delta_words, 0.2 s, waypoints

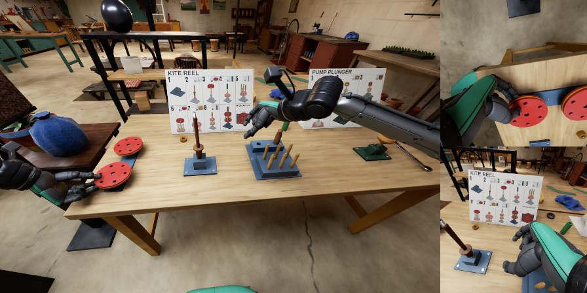R 90 274 384, -53 84 5, 8 0 100, 33, tips 15 14 124, 15 80 126, 7 43 74, -10 40 66, -21 40 59. L -406 423 283, 74 42 53, 33 -91 25, 11, tips 15 -32 124, 23 -58 125, 6 -58 125, -10 -40 66, -22 -39 60. Base. Head -5 32. Camera 1248, 1 68 74, 100 -2 0

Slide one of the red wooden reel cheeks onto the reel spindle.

Ri500501500m500500500r500500500l500500499 L close 11t500494498i499502499m500502499r500500499l501500499 B500500500 E501499
